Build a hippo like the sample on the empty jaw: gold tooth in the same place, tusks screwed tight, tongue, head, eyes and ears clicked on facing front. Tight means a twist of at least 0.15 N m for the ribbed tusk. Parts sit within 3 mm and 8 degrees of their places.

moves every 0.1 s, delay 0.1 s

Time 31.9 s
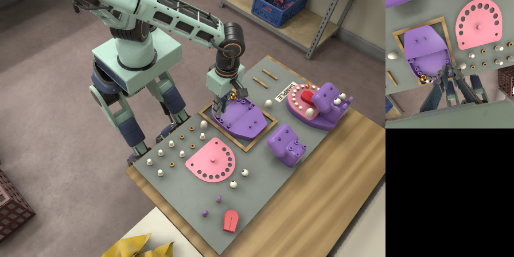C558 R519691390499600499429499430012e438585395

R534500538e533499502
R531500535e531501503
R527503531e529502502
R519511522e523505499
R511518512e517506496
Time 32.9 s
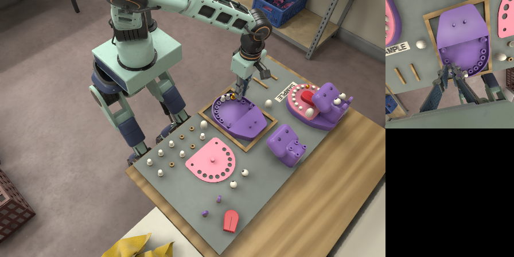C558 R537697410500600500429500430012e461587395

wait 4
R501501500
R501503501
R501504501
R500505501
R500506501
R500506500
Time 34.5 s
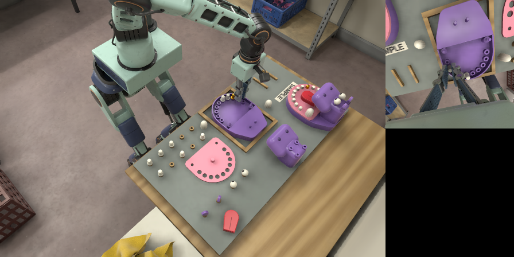C558 R537700411500600500429500430012e463588394

hold
hold
R499496499500500500503
R497487497
R491483489
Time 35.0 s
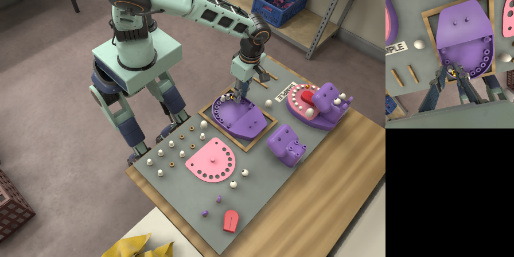C558 R537700411500600500429500430026e462588394

R479489476e471495499
R469496466e463498495
R465499463e462499496
R465500462500500500500e464500497
R466501462e466502498
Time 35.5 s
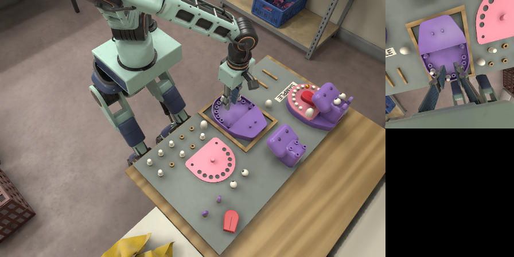C558 R525695397500600500429500430026e447585394

R466501461e468503499
R465501461e469504499
R464501461e470506499
R465502461e472507500
R465502461e474508500
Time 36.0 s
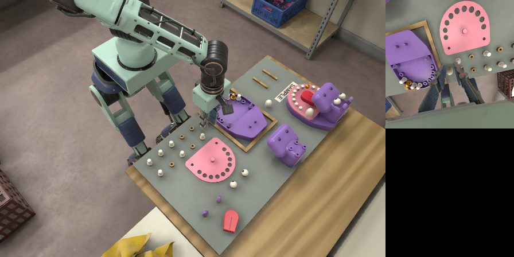C558 R506695376501600501429501430026e428588393

R465502462e476508499
R469503465e480508499
R476505472e486508498
R484506482e492506498
R492505492e497503498
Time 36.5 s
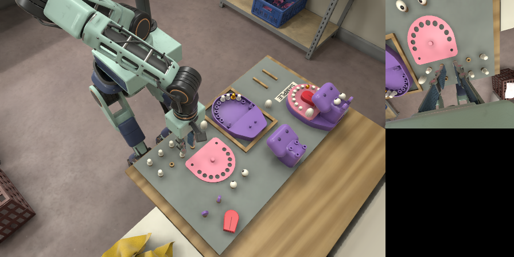C558 R488697358501600501429501430026e416593392

R499503499
hold
hold
hold
R500500500500501500500
hold
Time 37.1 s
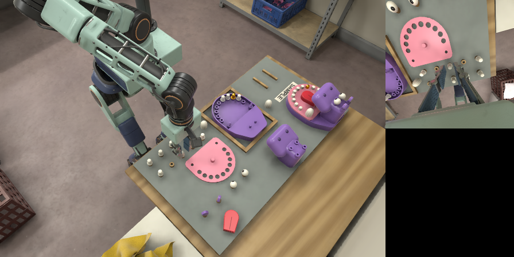C558 R486699356500600500429500430026e415593392

hold
hold
R500505500
R500510500
R501511500
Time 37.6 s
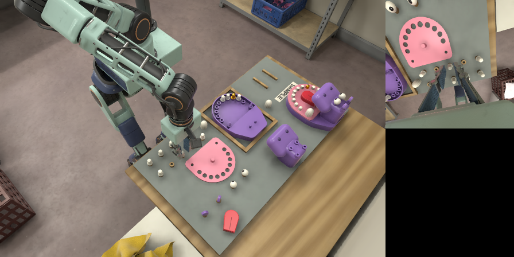C558 R486700356500600500428500431026e415593392

R501509500500499500474
hold
hold
R500500500
hold
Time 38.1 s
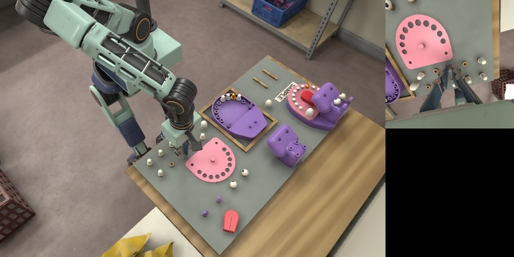C558 R487703356500600500429500430012e416595390

hold
R500498500
R501489501
R504479504
R516477515e506489508
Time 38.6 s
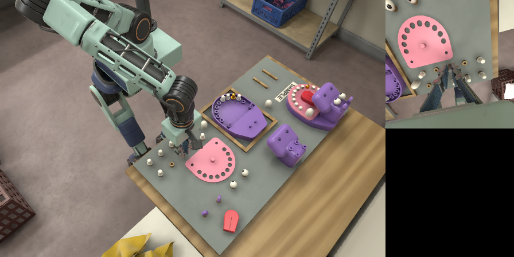C558 R487700356500600500428500430012e416594391

R528481528e515489506
R537487536e524488504
R540491538e528490502
R541493539e530492500
R540495539e530494500
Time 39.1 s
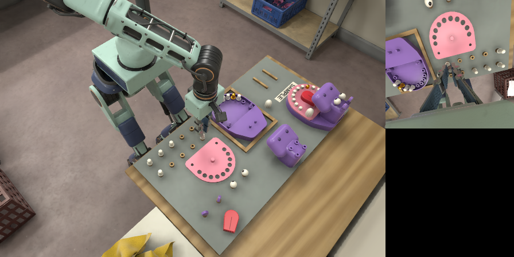C558 R504692372499600500428499430012e425587394

R540497539e532495500
R540499538e534497499
R541500539e537499499
R541500540e538501500
R540500539e538502502
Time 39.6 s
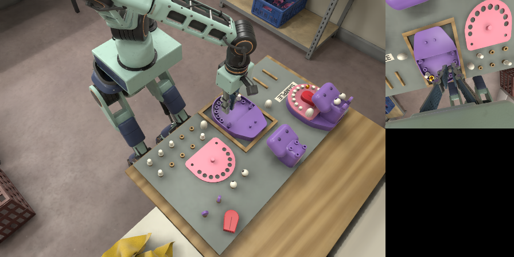C558 R526691393499600500428499430012e444585394

R536502535e536503502
R527509526e530506499
R517517516e522508497
R508515507e512507497
R503508502e504503498
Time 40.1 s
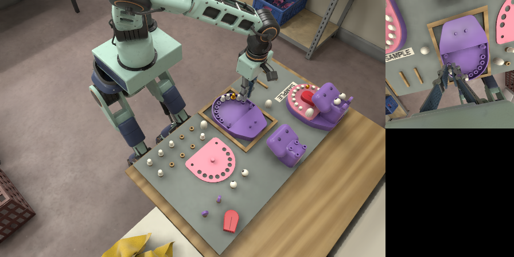C558 R541696407499600500428500430012e463588394

R500502500e500501499
Re499500499
hold
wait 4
R500501500
R500503500
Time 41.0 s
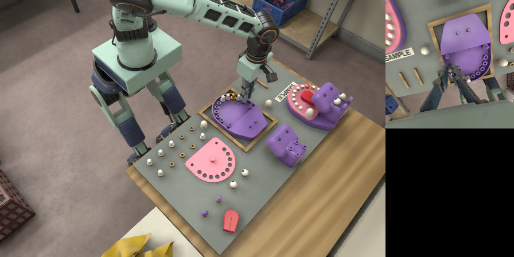C558 R541697407500600500428500430012e464589393

R500505500
R500506500
R500506500
R500506500
R500505500
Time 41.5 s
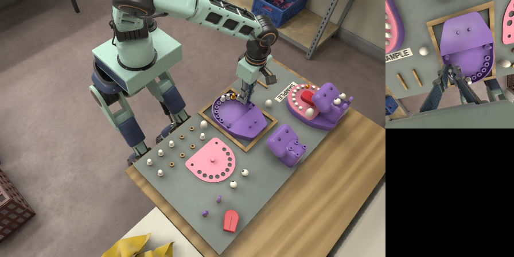C558 R541700407500600500428500430012e465589393

R500503500
hold
hold
R500500500
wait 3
R500500500500500500511
hold
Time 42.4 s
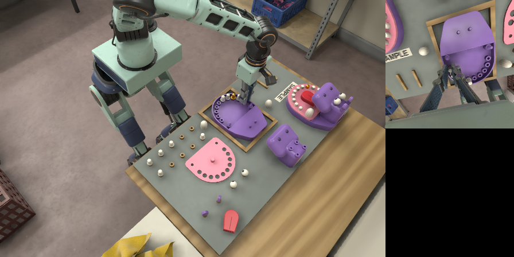C558 R541700408500600500429500430012e465590393

hold
hold
R500498499500501500503
R498490497500502500500
R491485492500507500500
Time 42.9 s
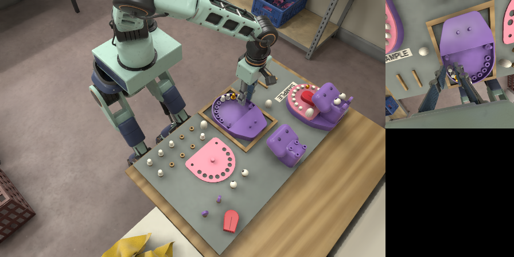C558 R541699407500600500428500431026e465589393

R478489481500517500500
R467495470500525500500e469486510
R462498464500529500500e467487510
R461500464500530500500e470488512
R462500465500529501500e474489513
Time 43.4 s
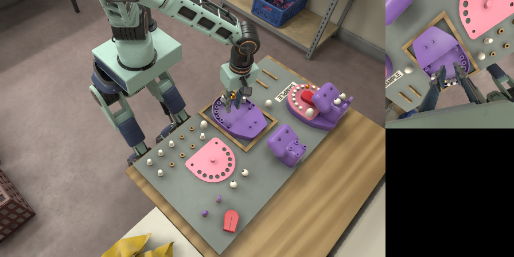C558 R526695394501600500407501464026e451583398

R460500464500530501500e477490514
R462501464500529500500e480492513
R464503467500527501500e485495510
R471506473500523501500e490498505
R479508480499517501500e494500501
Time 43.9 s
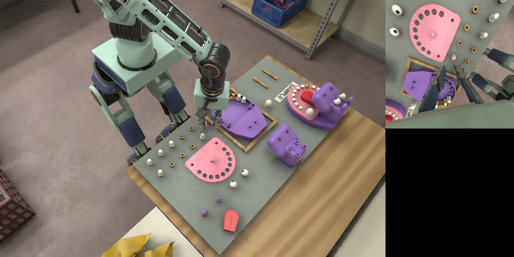C558 R506696375500600501401500517026e439578405

R489507491e498500499
R497504498
R501501500500500500500
hold
hold
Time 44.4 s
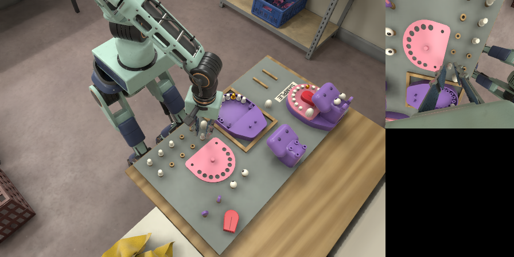C558 R502699372500600500404500528026e438578404

hold
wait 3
R500506500
R500511500
R501511500
R501509500
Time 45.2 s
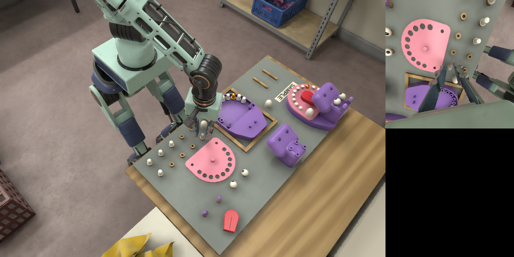C558 R502701372500600500404500527026e438579403

hold
R500502500
hold
R500500500499500500474
hold
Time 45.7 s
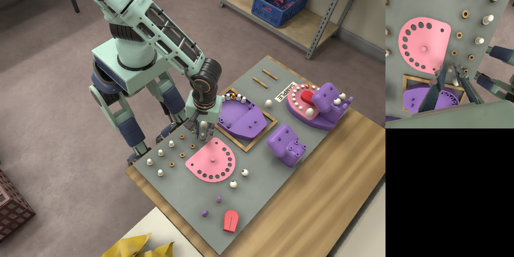C558 R502703372500600500404500527026e439580401

R500500500500500500500
hold
hold
hold
R500495500
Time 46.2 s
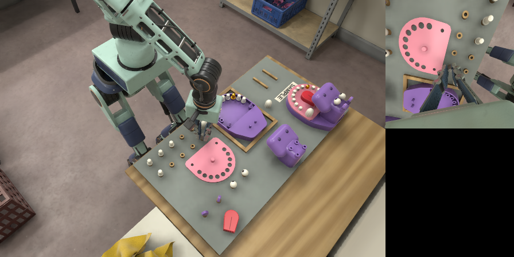C558 R502703372500600500404500527012e439580402

R500487500
R502479506
R507474516e499489520
R512477527e503488522
R517485537e509489522
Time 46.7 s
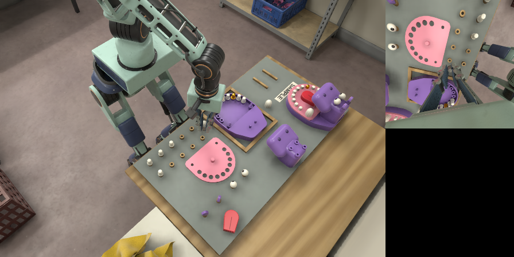C558 R504694376500600499404501527012e438576408

R519492543e512491520
R520497545e513493517
R519501542e513495512
R518503539e513497508
R513508530
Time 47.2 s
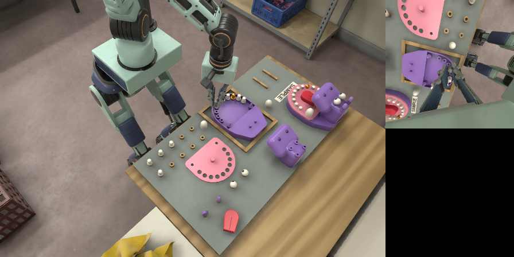C558 R515691399500600499404500527012e445571419

R508515518
R504516507
R501510502
R500503500
hold
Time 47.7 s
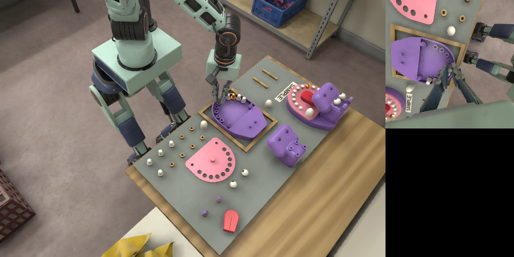C558 R518697406500600500404500527012e450572417

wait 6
R500501500
R501502501
R501504501
R500505500
R500505500
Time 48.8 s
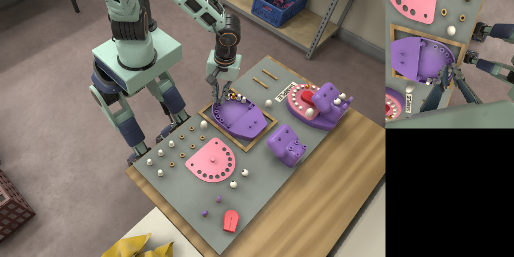C558 R518698406500600500404500527012e451572416

R500506500
R500506500
hold
R500501500
hold
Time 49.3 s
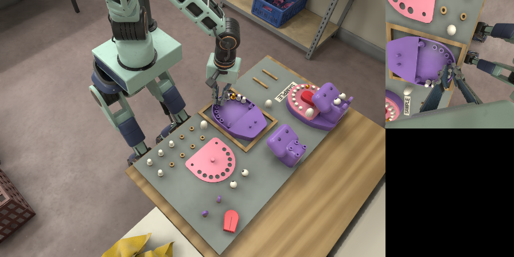C558 R518700406500600500404500527012e452573414

hold
R500500500
hold
hold
hold
R500500500500500500511
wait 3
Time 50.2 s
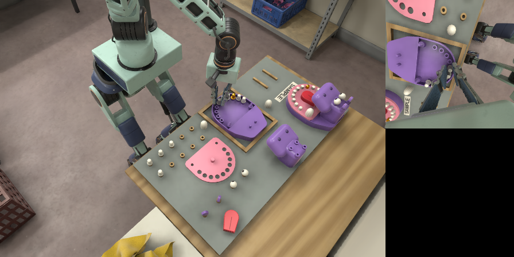C558 R518700406500600500404500527022e452573414

R499497499500500500503
R497489497500499500500
R490484490500497500500
R477489477500495500500
R466496465500492500500e474499501
